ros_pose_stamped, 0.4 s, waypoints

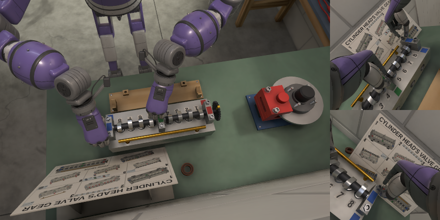R 633 -88 159, 0 0 -100, 99 15 0, 9, tips 15 30 124, 15 63 125, 7 43 74, -10 40 66. L 574 87 159, 0 0 -100, -90 44 0, 8, tips 15 -30 125, 15 -63 126, 6 -43 74, -10 -40 66. Base. Camera 843 52 868, -35 9 -93, 19 98 3
right_pose: {position: {x: 0.6334, y: -0.0879, z: 0.1589}, orientation: {x: -0.653, y: -0.757, z: -0.001, w: 0.003}}
right_gripper: {position: 0.0087}
right_thumb: {thumb_x: 0.0155, thumb_y: 0.0297, thumb_z: 0.1242}
right_index: {index_x: 0.0153, index_y: 0.0633, index_z: 0.1254}
right_middle: {middle_x: 0.0065, middle_y: 0.0434, middle_z: 0.0740}
right_ring: {ring_x: -0.0097, ring_y: 0.0402, ring_z: 0.0656}
left_pose: {position: {x: 0.5741, y: 0.0867, z: 0.1592}, orientation: {x: -0.531, y: 0.848, z: 0.001, w: 0.001}}
left_gripper: {position: 0.0082}
left_thumb: {thumb_x: 0.0154, thumb_y: -0.0301, thumb_z: 0.1247}
left_index: {index_x: 0.0153, index_y: -0.0634, index_z: 0.1256}
left_middle: {middle_x: 0.0063, middle_y: -0.0432, middle_z: 0.0739}
left_ring: {ring_x: -0.0098, ring_y: -0.0401, ring_z: 0.0660}
base: {forward: 0.0000, left: 0.0000, turn_left: 0.000}

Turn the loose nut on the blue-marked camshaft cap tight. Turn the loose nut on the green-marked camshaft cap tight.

right_pose: {position: {x: 0.6134, y: -0.0649, z: 0.1584}, orientation: {x: -0.652, y: -0.758, z: 0.001, w: -0.001}}
right_gripper: {position: 0.0084}
right_thumb: {thumb_x: 0.0160, thumb_y: 0.0308, thumb_z: 0.1245}
right_index: {index_x: 0.0154, index_y: 0.0638, index_z: 0.1250}
right_middle: {middle_x: 0.0065, middle_y: 0.0436, middle_z: 0.0731}
right_ring: {ring_x: -0.0098, ring_y: 0.0408, ring_z: 0.0653}
left_pose: {position: {x: 0.5692, y: 0.1171, z: 0.1588}, orientation: {x: -0.530, y: 0.848, z: -0.001, w: 0.002}}
left_gripper: {position: 0.0084}
left_thumb: {thumb_x: 0.0139, thumb_y: -0.0304, thumb_z: 0.1243}
left_index: {index_x: 0.0151, index_y: -0.0631, index_z: 0.1247}
left_middle: {middle_x: 0.0064, middle_y: -0.0432, middle_z: 0.0736}
left_ring: {ring_x: -0.0098, ring_y: -0.0402, ring_z: 0.0649}
base: {forward: 0.0001, left: 0.0002, turn_left: 0.000}
